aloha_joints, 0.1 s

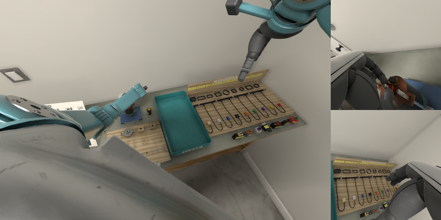R joints 90 5 -63 94 51 -112 73, 458 22 577, 0 0 -100, 100 0 0, 96, tips 15 -12 123, 21 106 124, 4 106 125. L joints 21 28 -10 57 -13 -85 103, 389 555 125, -3 12 -99, 23 -97 -12, 4, tips 18 -33 106, 19 -59 108, 6 -45 64. Torso joints 592. Base. Camera 75 41 781, 51 33 -79, 55 -84 0
[0.362, 0.494, -0.179, 1.003, -0.229, -1.487, 1.803, 0.04, 0.018, -0.033, 0.106, 0.019, -0.059, 0.108, 0.006, -0.045, 0.064, 1.568, 0.083, -1.091, 1.649, 0.897, -1.947, 1.269, 1.00, 0.015, -0.012, 0.123, 0.021, 0.106, 0.124, 0.004, 0.106, 0.125, 0.592, 0.000, 0.000, 0.000]

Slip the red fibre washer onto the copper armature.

[0.362, 0.494, -0.179, 1.004, -0.229, -1.487, 1.803, 0.01, 0.017, -0.034, 0.106, 0.019, -0.056, 0.107, 0.006, -0.045, 0.064, 1.568, 0.083, -1.091, 1.649, 0.897, -1.947, 1.269, 1.00, 0.015, -0.012, 0.123, 0.021, 0.106, 0.124, 0.004, 0.106, 0.125, 0.592, 0.000, 0.000, 0.000]
